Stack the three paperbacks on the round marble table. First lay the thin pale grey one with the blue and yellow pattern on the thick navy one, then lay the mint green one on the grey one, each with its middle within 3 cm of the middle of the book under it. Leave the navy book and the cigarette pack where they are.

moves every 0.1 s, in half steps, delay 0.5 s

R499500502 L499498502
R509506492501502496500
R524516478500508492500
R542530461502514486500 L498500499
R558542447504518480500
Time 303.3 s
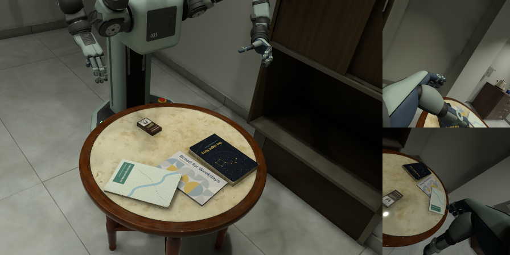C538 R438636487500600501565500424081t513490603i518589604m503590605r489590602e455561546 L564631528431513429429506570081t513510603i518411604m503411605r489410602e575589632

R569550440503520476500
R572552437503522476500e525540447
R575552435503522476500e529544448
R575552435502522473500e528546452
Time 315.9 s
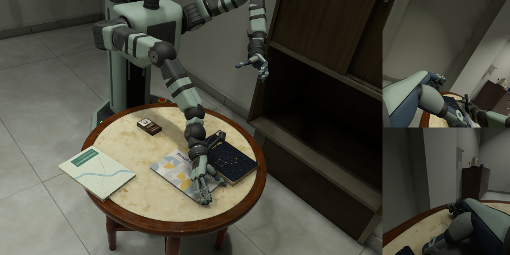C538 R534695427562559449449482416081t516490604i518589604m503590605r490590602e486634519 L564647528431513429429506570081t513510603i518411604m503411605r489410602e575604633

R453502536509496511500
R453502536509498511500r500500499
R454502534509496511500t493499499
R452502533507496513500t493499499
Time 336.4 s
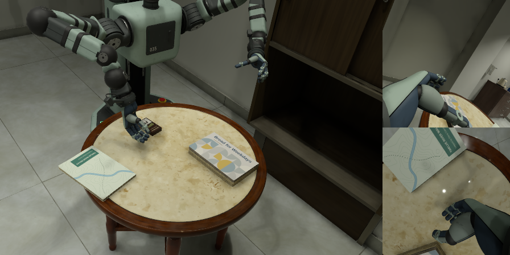C538 R476681470579537451470593523035t513516604i518563605m503563606r489564602e391613513 L564647528431513429429506570081t513510603i518411604m503411605r489410602e575604632

R402496471496488492500e479562535
R386498469493486489500e473534538
R382500467493486489500e472506537
R385508466493486489500e475482528
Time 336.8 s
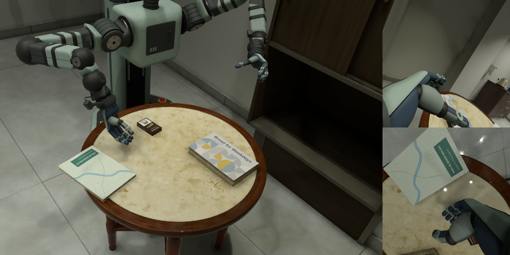C538 R464680466584532456474595519035t513516604i518563605m503563606r489564602e379642516 L564647527431513429429506570081t513510603i518411604m503411605r489410602e575604632

R391522468493484489500e483472516
R399536468493484489500e495466503
R406548471493486489500e505458485
R424554474494490492500e515462473
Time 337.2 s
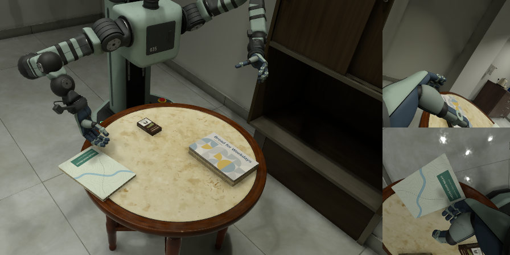C538 R445679460590524463479597513035t513516604i518563605m503563606r489564602e374657523 L564647528431513429429506570081t513510603i518411604m503411605r489410602e575604632

R450554478495492496500
R477546487496494499500
R498534493496498499500
R507520498
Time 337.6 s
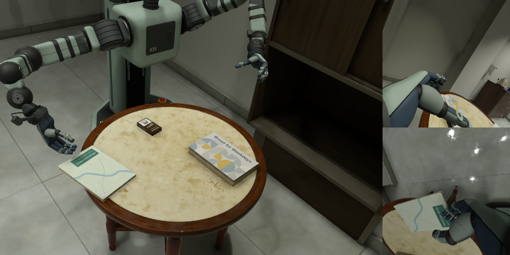C538 R421684453595514473487599506035t513516604i518563605m503563606r489564602e370652527 L564647528431513429429506570081t513510603i518411604m503411605r489410602e575604632

hold
hold
hold
hold
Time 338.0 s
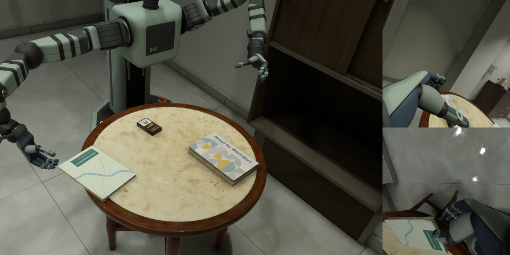C538 R410695448597509479491600502035t513516604i518563605m503563606r489564602e374646521 L564647527431513429429506570081t513510603i518411604m503411605r489410602e575604633

hold
hold
hold
R515498498500498500500t500503500i500496500m500496500r500497500
R529498494500496500500t500505500i500495500m500494500r500495500
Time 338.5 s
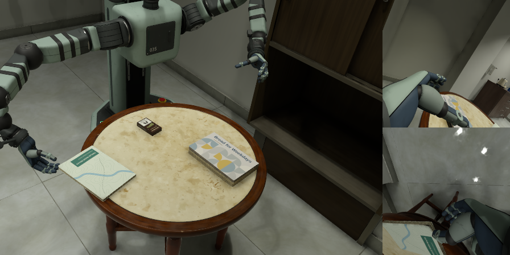C538 R411698447597508479492600501035t513516604i518563605m503563606r489564602e374647521 L564647528431513429429506570081t513510603i518411604m503411605r489410602e575604633

R538496493500496500500i500495500
R540496494500496500500t500504500i500495500m500494500r500495500
R540498494t500504500i500495500m500494500r500495500
R535498494t500504500i500495500m500494500r500495500
R529498494t500504500i500494500m500494500r500495500
R524498497t500504500i500494500m500494500r500495500
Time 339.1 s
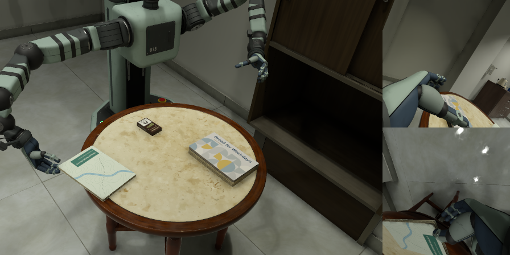C538 R415698447598508481492600502028t513519605i518560605m503559606r489561602e374647520 L564647527431513429429506570081t513510603i518411604m503411605r489410602e575604633

R515498500t500499500i500494500m500494500r500495500
Ri500494500m500494500r500495500
Ri500494500m500494500r500495500
Ri500494500r500495500
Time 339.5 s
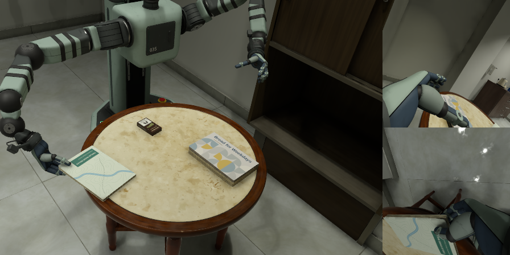C538 R423698445598508483492600502018t513523605i518554605m503552606r489555602e376646519 L564647527431513429429506570081t513510603i518411604m503411605r489410602e575604633

Rt501513497i500494497m500497498r500494500
R499496502t503528490i499487493m501493495r500492500
R500490500t505540479i498481488m501489492
R500484500499500497500t505539477i498479487m501487492r502492496
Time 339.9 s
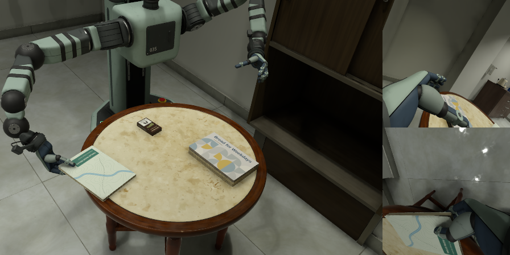C538 R425698445598509482492600502011t513522605i518547606m503545606r489549602e376646519 L564647528431513429429506570081t513510603i518411604m503411605r489410602e575604633

R502472501499500496500r503490495
R504462501500500494500t505538478i498478487m500486492
R508452500498500493500r501493496
R510446501499500491500m500488493
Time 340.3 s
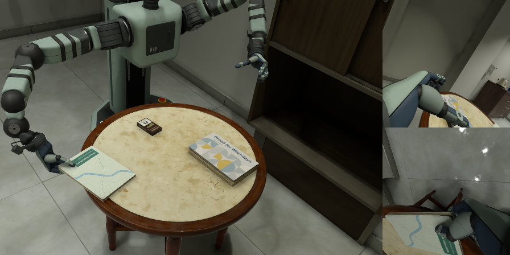C538 R425698445598509482492600502004t513526604i518543604m503543605r489543603e376646519 L564647528431513429429506570081t513510603i518411604m503411605r489410602e575604633

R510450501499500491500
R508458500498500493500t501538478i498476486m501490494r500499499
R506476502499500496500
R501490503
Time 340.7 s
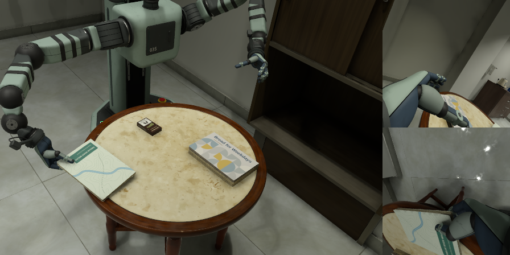C538 R426692444598505482495600501003t515527604i517543605m504542605r490540602e376646519 L564647527431513429429506570081t513510603i518411604m503411605r489410602e575604633

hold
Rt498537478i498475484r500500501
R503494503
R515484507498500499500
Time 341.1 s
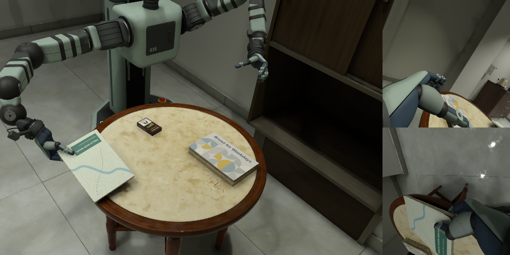C538 R428682444598500482500600500002t518528604i517544605m504541604r490537600e375645519 L564647527431513429429506570081t513510603i518411604m503411605r489410602e575604633

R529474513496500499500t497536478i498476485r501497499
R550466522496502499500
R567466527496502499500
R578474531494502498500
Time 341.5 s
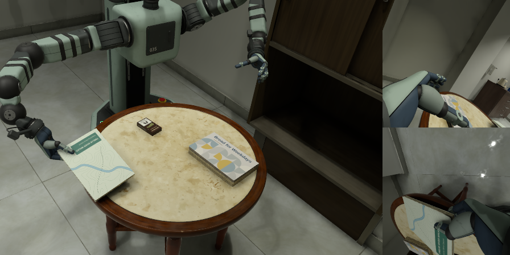C538 R428682444598500482500600500002t518528604i517544605m504541604r490538601e376645519 L564647527431513429429506570081t513510603i518411604m503411605r489410602e575604633

R583486535494502498500
R587492538494502498500t496536478m500490494r500497498
R587496538494502500500
R587496536492502500500
